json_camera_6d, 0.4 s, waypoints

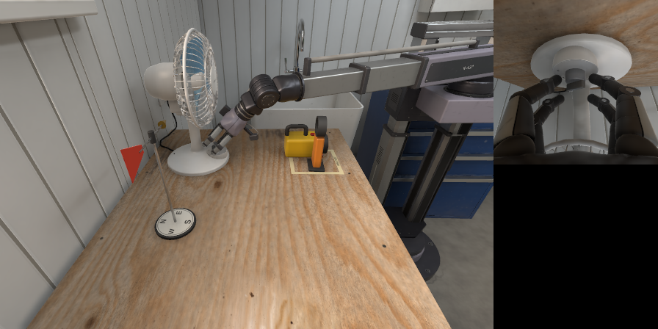R -112 -72 827, -65 54 54, -21 55 -81, 40, tips 18 -28 147, 18 28 147, -18 27 146, -18 -27 147. Camera 1314, -4 -83 -55
{"arm": {"position": [-0.112, -0.072, 0.827], "rotation": [0.728, 0.640, 0.245, -0.213, 0.551, -0.807], "gripper": 0.040, "thumb": [0.018, -0.028, 0.147], "index": [0.018, 0.028, 0.147], "middle": [-0.018, 0.027, 0.146], "ring": [-0.018, -0.027, 0.147]}}

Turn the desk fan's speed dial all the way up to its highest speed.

{"arm": {"position": [-0.113, -0.070, 0.825], "rotation": [0.741, 0.518, 0.427, 0.095, 0.549, -0.830], "gripper": 0.041, "thumb": [0.018, -0.028, 0.147], "index": [0.018, 0.028, 0.147], "middle": [-0.018, 0.027, 0.147], "ring": [-0.018, -0.028, 0.147]}}
